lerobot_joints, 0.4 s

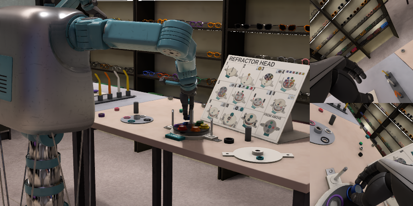R joints 102 78 -123 117 66 -30 20, 434 -324 921, 0 1 -100, 87 49 0, 20, tips 16 29 124, 24 64 125, 6 64 125. L joints 79 47 -34 97 52 -106 35, 550 347 1195, 0 0 -100, -98 -18 0, 36, tips 15 -21 125, 24 -72 125, 6 -73 125. Torso joints 343. Base. Camera -881 -1486 1340, 69 70 -21, 71 -70 0
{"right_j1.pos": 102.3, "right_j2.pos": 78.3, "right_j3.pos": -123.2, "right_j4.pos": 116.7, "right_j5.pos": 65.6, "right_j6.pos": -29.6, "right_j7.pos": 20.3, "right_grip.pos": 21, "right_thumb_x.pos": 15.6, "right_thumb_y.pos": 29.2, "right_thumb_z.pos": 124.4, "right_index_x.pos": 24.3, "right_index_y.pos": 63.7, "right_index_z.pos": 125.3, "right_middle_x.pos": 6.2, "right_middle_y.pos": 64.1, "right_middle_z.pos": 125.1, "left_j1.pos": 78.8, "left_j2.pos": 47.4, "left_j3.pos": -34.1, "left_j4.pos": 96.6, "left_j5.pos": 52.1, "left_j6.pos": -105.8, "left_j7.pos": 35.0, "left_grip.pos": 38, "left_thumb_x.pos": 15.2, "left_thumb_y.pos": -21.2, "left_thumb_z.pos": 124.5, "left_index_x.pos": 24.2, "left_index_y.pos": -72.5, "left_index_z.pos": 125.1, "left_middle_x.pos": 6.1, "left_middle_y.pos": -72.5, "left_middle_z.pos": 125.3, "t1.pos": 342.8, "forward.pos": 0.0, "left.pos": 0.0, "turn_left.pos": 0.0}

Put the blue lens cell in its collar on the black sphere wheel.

{"right_j1.pos": 101.9, "right_j2.pos": 78.0, "right_j3.pos": -123.2, "right_j4.pos": 116.3, "right_j5.pos": 65.3, "right_j6.pos": -29.3, "right_j7.pos": 20.5, "right_grip.pos": 5, "right_thumb_x.pos": 16.9, "right_thumb_y.pos": 40.1, "right_thumb_z.pos": 121.5, "right_index_x.pos": 22.7, "right_index_y.pos": 58.1, "right_index_z.pos": 124.0, "right_middle_x.pos": 6.0, "right_middle_y.pos": 60.0, "right_middle_z.pos": 124.0, "left_j1.pos": 78.8, "left_j2.pos": 47.4, "left_j3.pos": -34.1, "left_j4.pos": 96.5, "left_j5.pos": 52.1, "left_j6.pos": -105.8, "left_j7.pos": 35.0, "left_grip.pos": 38, "left_thumb_x.pos": 14.9, "left_thumb_y.pos": -21.0, "left_thumb_z.pos": 124.5, "left_index_x.pos": 24.2, "left_index_y.pos": -72.5, "left_index_z.pos": 125.1, "left_middle_x.pos": 6.0, "left_middle_y.pos": -71.7, "left_middle_z.pos": 125.3, "t1.pos": 342.8, "forward.pos": -0.1, "left.pos": 0.0, "turn_left.pos": 0.0}
